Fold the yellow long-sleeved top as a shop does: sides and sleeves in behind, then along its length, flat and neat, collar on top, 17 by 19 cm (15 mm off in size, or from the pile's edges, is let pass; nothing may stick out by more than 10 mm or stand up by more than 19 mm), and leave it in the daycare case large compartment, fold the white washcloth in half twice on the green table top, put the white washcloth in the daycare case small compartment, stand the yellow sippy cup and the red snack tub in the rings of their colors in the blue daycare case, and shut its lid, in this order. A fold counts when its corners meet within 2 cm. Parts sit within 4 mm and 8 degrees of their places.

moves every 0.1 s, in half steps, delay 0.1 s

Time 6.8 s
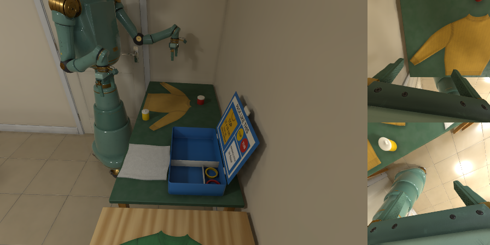C536 R394640512501600500478500402110e331613538 L485637668500600500478500402110e416598650

hold
R500500500500496500500 L497500500500504500500
R502498499500488500496 L496498501500512500497
R503498498500478500500 L493498500500522500500
R505498496500468500497 L490498500500532500500
R508498497500462500500 L486500498500538500500
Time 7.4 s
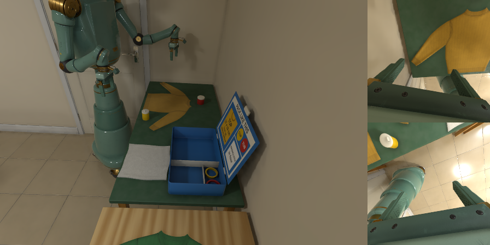C536 R394640512501600500492500400103e331613535 L483636668500600500464500407107e415599651

R508496497500462500497e496494462 L486500498500538500496
R509496495500462500500e497492460 L487498500500538500500
R506496495500462500497e499492466 L486500498500538500500
R508498497500462500500e499494473 L487498500500538500500
R508498497500462500497e501494474 L486500501498538501495
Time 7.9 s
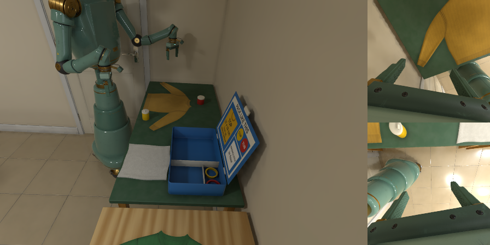C536 R396639511501600500527499404097e330611526 L480636668500600500435501424103e411602653

R508498497502462499500 L486498501498538501500
R506496495502464499497 L486500498500538500500
R506496495500464500500 L487500500500538500500e487510525
R506496495500462500497 L487498500500538500496
R508498497500462500500 L487498500498538501500
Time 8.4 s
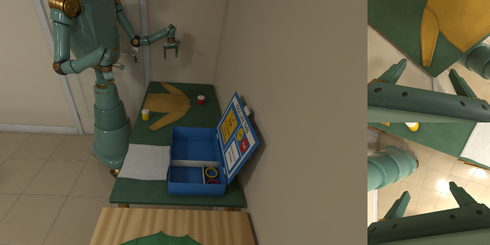C536 R398639510501600500558500418088e331609520 L477636668500600500413500451094e408604659

R508498497500462500497 L487498500498538501500
R508498497500462500500 L487500500500538500500
R508496497500462500497 L486500498500538500496
R508496497500462500500 L486498498500538500500
R506496495500464500497 L486500501498538501500
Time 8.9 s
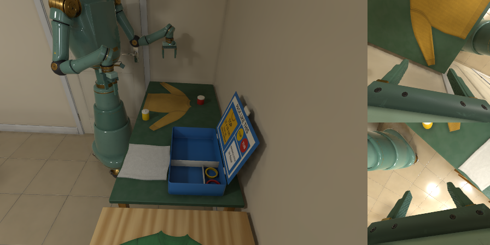C536 R401638509500600500582500443082e332607515 L473636667500600500401500484090e405606665

R508498497500464500500 L487500503500538500500
R508498497500462500497e505488474 L487500500500538500496
R508498497501462502500 L486498498500538500500
R506496495501462502497 L486498498498538501500
R508496494502462499500 L487498500498536501500
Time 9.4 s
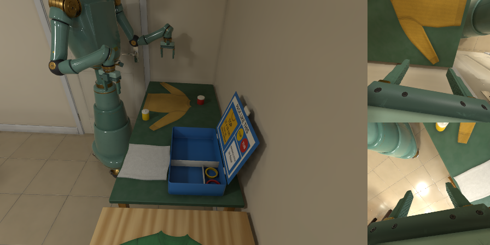C536 R403638508499600500597501474073e334604508 L470636667500600501402500519086e402607672

R508496497502462499497 L487498500498538501496e492498532
R508498497500462500500 L487498500500538500500e490498533
R508498497500464500497 L486500501500538500500
R508498497502462499500e505496494 L487500500497538500500
R508496497502462499497e507500500 L487498500498538501495
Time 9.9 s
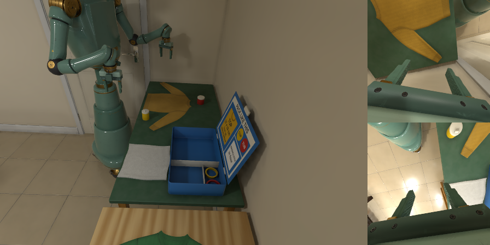C536 R405637507500600500600500509067e335602505 L467636667500600500414500551082e400606679

R508496497500462500500e508500497 L487498500500538500500
R508496497500464500497e508498494 L486500501500536500500
R508498497500462500500e506498495 L487500500500538500500
R508498497500462500497e507500500 L486498498500538500496
R508498497500462500500e507500500 L487498500498538501500
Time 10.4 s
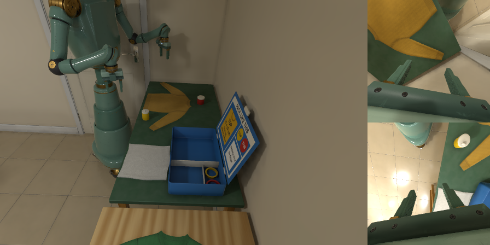C536 R407637506500600500589500545058e337602504 L463635667500600501439500579073e398605685

R508496497502462499497e507502500 L487498500498538501500
R508496497502462499500e506498495 L487498500499538498500
R508498497500462500497e506496495 L487498500499538498496
R506498495500462500500e508498497 L486500498498538501500
R506498495500462500497e507500500 L486500498498538501500
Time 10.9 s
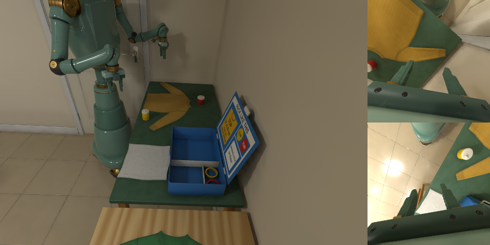C536 R409636505500600500571500570052e339602503 L460635667500600500467500594069e396604690

R508496497500462500500e508502501 L486500501500538500500
R508496497500462500500e508500501 L488498501500536500496
R508498497500462500500e508498497 L487498500500538500500
R508498497500462500494e507496492 L486498498500538500500
R508498497502462499500e506498495 L486498501500538500500
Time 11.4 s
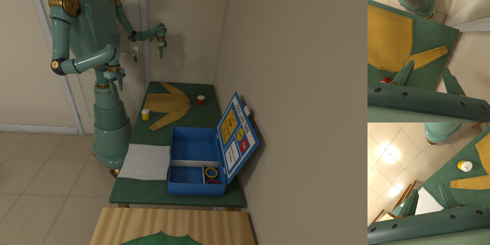C536 R411636504500600500543501590043e341601502 L457635666500600500501500600065e394603695

R508496497502462499500e507500500 L487498500498538501496
R500500500500500500500e500500500 L500500500500500500500
hold
R497500502
R498498501500500500497
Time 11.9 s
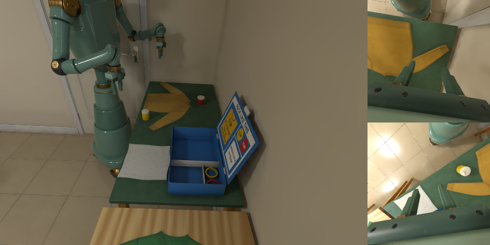C536 R411636504500600500536500593043e342601502 L456635666500600500508500600061e394603696

R498498501500500500497
hold
B502500503
R500500500 B507499510
B514498521
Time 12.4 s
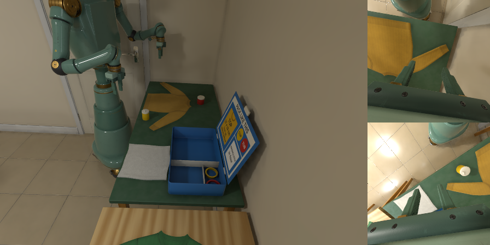C536 R413635504500600500535500594040e344601501 L456635667500600500506500600061e394603696

B521497530
B526496537
B529496541
L500500503 B529496542
B527496539
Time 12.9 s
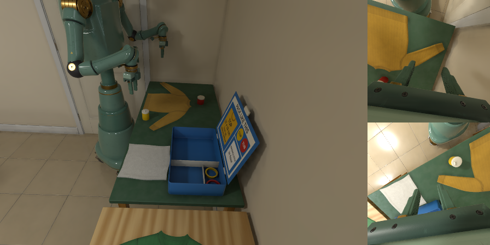C536 R439636509500600500523500597040e370601497 L461635676500600500493500600061e394603697

B523497533
B517498525
B510498515
hold
hold
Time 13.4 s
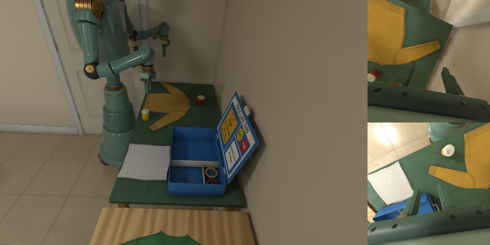C536 R453636513499600500515500599040e385601496 L462635681500600500486500599061e394603697

hold
hold
hold
hold
L500500510 B500498500
L499500516 B500495500
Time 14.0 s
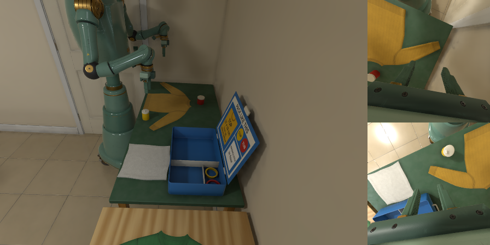C536 R453636512500600500515500599040e385601496 L462635681500600500486500599061e394603697

L499500518 B500493500
L497500520 B500491500
L500498523 B500488500
L501498524 B500486500
L501500527 B500485499
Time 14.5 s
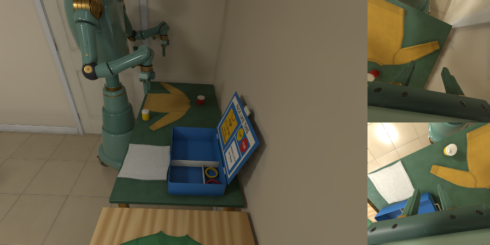C536 R453635508500600500515500599040e385601491 L462635682500600500486500599061e393602693

L499500531 B500484499
L500500533 B500484500
L500498530 B500484500
L500498530 B500485500
L500500530 B500486500
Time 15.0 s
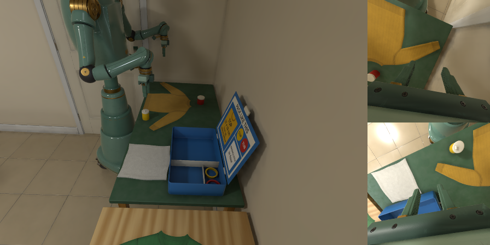C536 R453636500500600500515500599040e385601482 L462635681500600500486500599061e392601687

L499500526 B500487500
L500500523 B500488500
L499500518 B500490500
L500500513 B500493500
L499498508 B500496500
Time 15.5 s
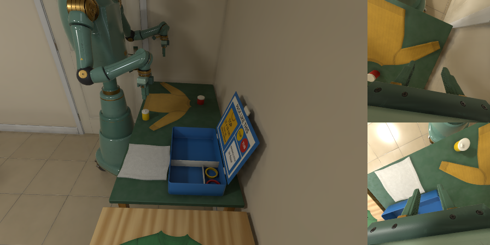C536 R452636494500600500515500599040e385601477 L462635681500600500486500599061e392600683

hold
L500500503
hold
hold
hold
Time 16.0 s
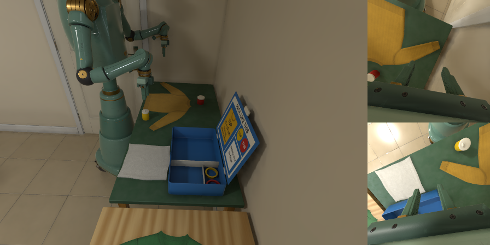C536 R453636494500600500515500599040e385601477 L462635681500600500486500599061e392600683

R500502500 L500502500
R500510500e499514506 L500510500e501514494
R498522501e499528508 L500522500e501528492
R498532501e500542507 L499532498e501542492
R500542500e502548509 L500542500e501548492
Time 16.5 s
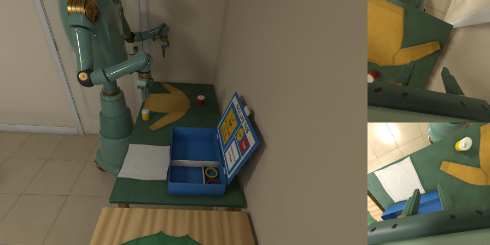C536 R452640494500600500515500599040e385606478 L462639681500600500486500599061e392605681

R500552500e500554513 L500550500e500554487
R500556500e498554517 L498556501e501554484
R500550500e499552511 L499550498e501552489
R500542500e501546504 L500542500e502546496
R500542500e501546504 L500542500e502546496
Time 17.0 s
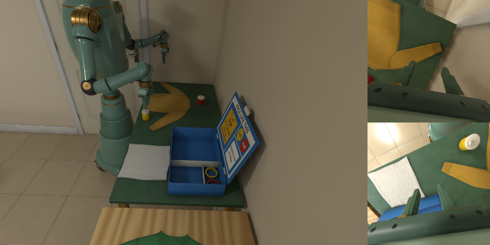C536 R453653494500600500515500599040e385620481 L462652681500600500486500599061e392619678

R498544501e501546504 L500544500e502546496
R498544501e501548504 L500546500e502548496
R500544500e501548504 L498546501e502548496
R500542500e501546502 L498542501e502546499
R500542500e501544502 L500540500e502544499
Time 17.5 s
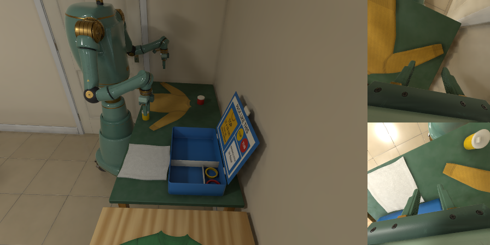C536 R453665494500600500515500599040e385632482 L462664681500600500486500599061e392631677

R499544498e501544502 L500542500e503546498
R499544498e501546502 L500544500e502546496
R500542500e501546502 L500542500e502546499
R498540501e503544500 L499540498e503544500
R498540501e501544502 L499542498e502546499
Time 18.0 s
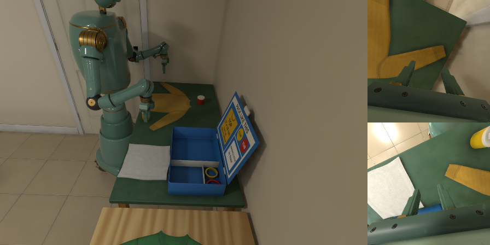C536 R453676494500600500515500599040e385644483 L462675681500600500486500599061e393643677

R500542500e502546503 L498544501e502546496
R500544500e502548506 L500544500e502548496
R500544500e502548503 L500542500e503548498
R498536501e504542495 L500534500e504544505
R500526500e505534491 L500526500e503536510
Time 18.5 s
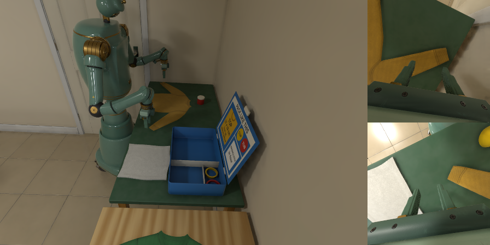C536 R452687494500600500515500599040e385656483 L462686681500600500486500599061e393655676

R500514500e505522496 L500514500e502522506
Le502508499
R499500498
hold
hold
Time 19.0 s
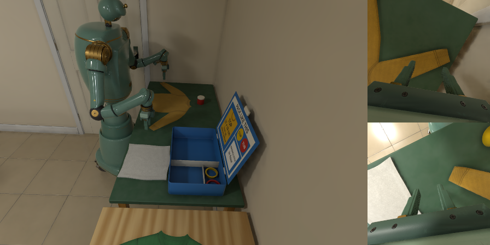C536 R452688494500600500515500599040e385659482 L462688681500600500486500599061e394658677

hold
L496508511500504500496
L494518522500508500490
L494530532500512500500
L492538536500514500495
L493544530500514500500
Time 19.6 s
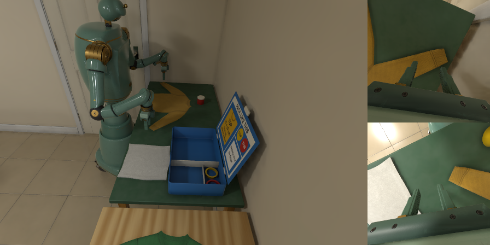C536 R452688494500600500515500599040e385659483 L461692686500600500492500600046e392659674

L494546522500514500500
L497546512e502518460
L498542507e508520451
L498534501
L500524500502500499500
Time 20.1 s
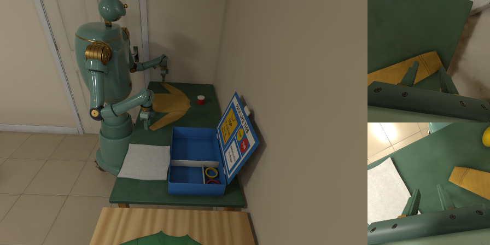C536 R452689494500600500515500599040e385659482 L460704690499600500500500600046e393663665

L500512500
hold
hold
hold
L500500500
L500504500
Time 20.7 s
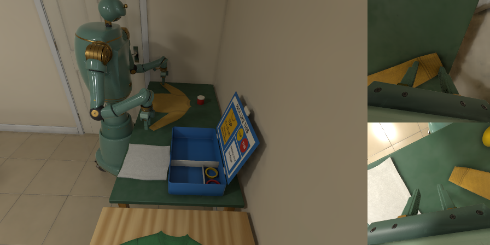C536 R452688494500600500515500599040e385659482 L460706690500600500500500600046e393664664

L500506500
hold
L500502500
L500502500
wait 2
L498502501
hold
L500504500
hold
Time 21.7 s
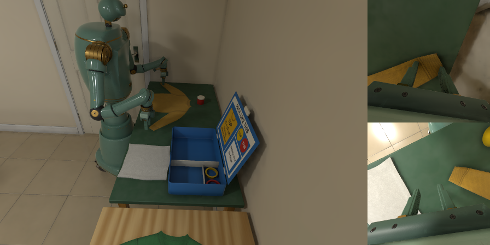C536 R452689494500600500515500599040e385659482 L460708690500600500500500600046e393664663

hold
L500506500
L499504498500500500492
L499504496
L500506493498500501494
hold
L500504493499500498494
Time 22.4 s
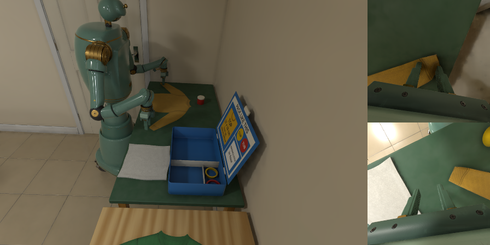C536 R452689494500600500515500599040e385659482 L460708690500600500500500600033e394664662

L498504491
L498506491498500501494
L498506491
L498506491498500501494
L498504491
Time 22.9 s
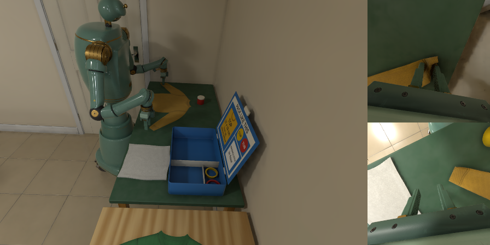C536 R452689494500600500515500599040e385659482 L460708688500600500500500600016e393664662

L498504491500500500494
L498506491
L498506491498500501497
L498506491
L500504493
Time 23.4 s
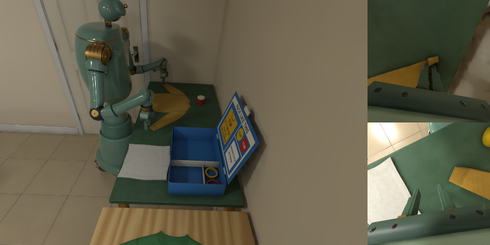C536 R452689494500600500515500599040e385659482 L460708687500600501500499600005e393664661

L498504491
L500506493
hold
hold
hold
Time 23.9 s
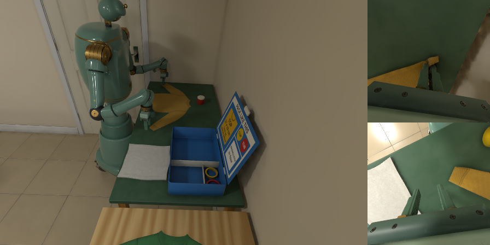C536 R452689494500600500515500599040e385659482 L460708685500600500500500600004e393665660

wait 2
L498494497500500497500
L498480494502502496500
L497464490505502494500
L497454487508504491500
L495450481508504491500
L496452478507504492500
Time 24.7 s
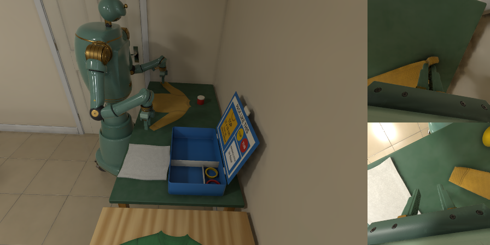C536 R452689494500600500515500599040e385659482 L459700683505600505502495600004e388664662

L495454471507506492500
L494456466508506491500
L494462462510506493500
L494468459508506494500
L493476458509506495500
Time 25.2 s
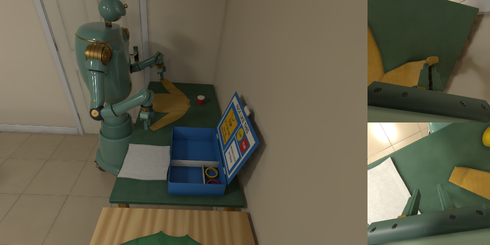C536 R452689494500600500515500599040e385659482 L458689675513598512506487599004e384664665

L492480456509504495500
L492482453510504497500
L492484450509504498500
L494486449509506498500
L494486449509506498500
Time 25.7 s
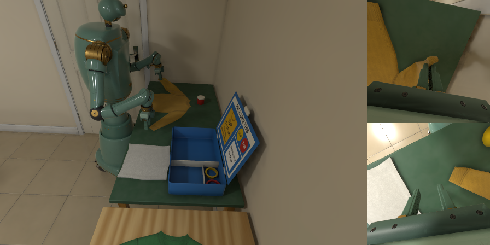C536 R452689494500600500515500599040e385659482 L456684662517596521509478597004e384662668

L493488448510506497500
L495490444509506495500e538478544
L496492442509506498500e576450583
L494496446508504501500e613426598
L489502453509502505500e631414576
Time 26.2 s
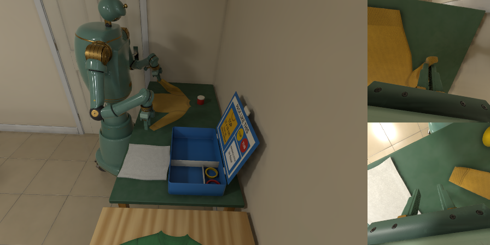C536 R452688494500600500515500599040e385659483 L455681648521593529514468594004e400652684

L487506454510502510500e632422535
L489508453511500511500e621438500
L489510450510500510500e606454474
L491512449510502510500e590468456
L494514449510502510500e577478446
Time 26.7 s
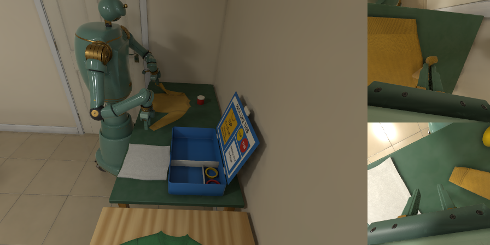C536 R453689494500600500515500599040e385659483 L452684635516591538517459590004e430637683

L494516449510502510500e565486440
L493516452510502510500e551492438
L493518455510502510500e540498437
L494522456510500510500e529504440
L494528456509500511500
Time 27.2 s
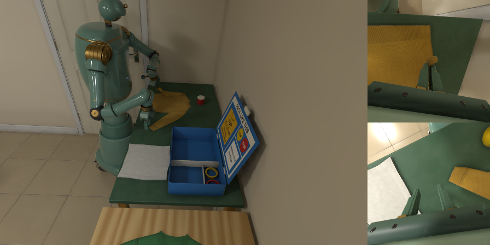C536 R453688494500600500515500599040e385659483 L451689623509588547523452585004e443636667

L493532458509500511500
L494536462509500511495
L494540466509500508500
L495540471506502505500
L496536478504502502500
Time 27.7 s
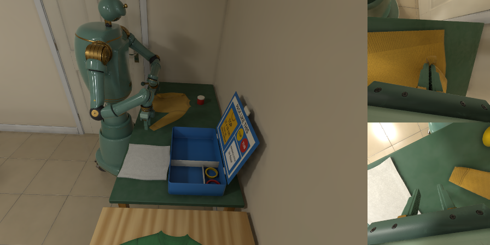C536 R453689494500600500515500599040e385659483 L450698613500584555527447580003e443641653

L498528484503500500500
L498520491502500499500
L499510496
hold
hold
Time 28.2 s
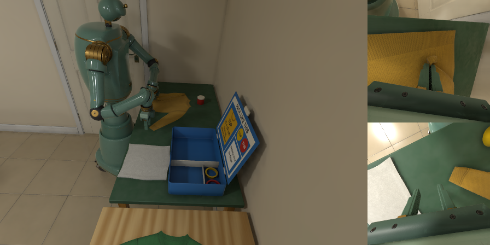C536 R452689494500600500515500599040e385659483 L449704610500582557527445579003e441644650

hold
L499496498501500502510
L499494496501500502525
L497488487
L495484481499500498504
L495482474496498498500
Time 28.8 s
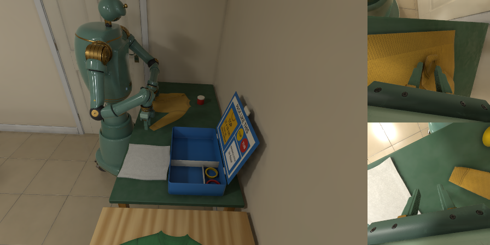C536 R452689494500600500515500599040e385659483 L449702608500582557528445579032e443643647

L495480471493498498500
L496478472490496497500
L499476476489496499500
L502476483486496498500
L504478492484494495500
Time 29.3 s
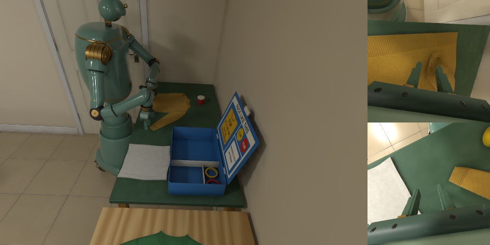C536 R452689494500600500515500599040e385659483 L448696601500586550524451584032e444642646

L505478496484494492500
L505478496484494492500
L506478498482494493500
L507478500482496493500
L510476503482496493500
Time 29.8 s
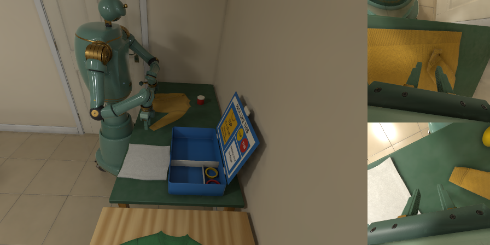C536 R453689494500600500515500599040e385659483 L450691600503593536517464592032e441643653

L509476505484494492500
L509478505484494492500
L508480507485494494500
L506486508489496496500
L506490508493498498500
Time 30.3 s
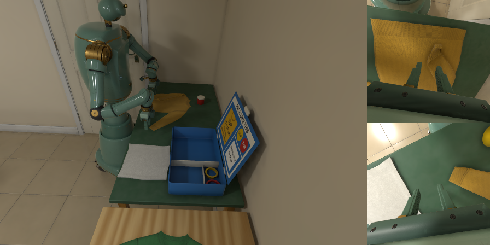C536 R452689494500600500515500599040e385659483 L452685602508597523511477597032e437645660

hold
L501498502499500498500
hold
hold
hold
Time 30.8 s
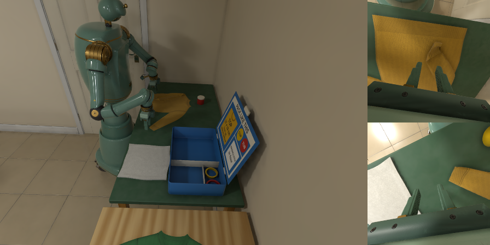C536 R452689494500600500515500599040e385659483 L453684603509597520510479597032e436645661

R499500498 L500498497 B500500501
R496500495 L502498493500502500500 B499501503
R494498489500502500500 L503500490e511494491 B499502506
R492498486500504500500 L505500486500504500500e511494489 B498502508
R492498483500504500500 L507500482500504500500 B498502511
R489500479500506500500 L507498477500506500500 B498503513
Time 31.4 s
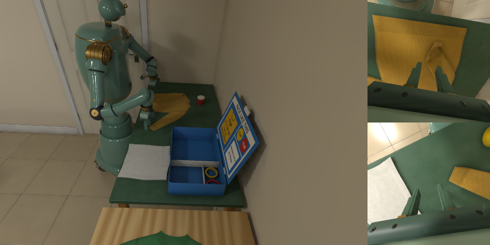C536 R452689494500600500515500599040e385658483 L453684602509597520510479597032e436644661

R486500475500506500500 L509498475500506500500 B497504515
R485500474500506500500 L512500473500506500500 B496505516
R484498472500508500500 L511500469500508500500 B496505518
R483498468500508500500 L512500466500508500500 B496505520
R483498465500508500500 L513500465500508500500 B496505522
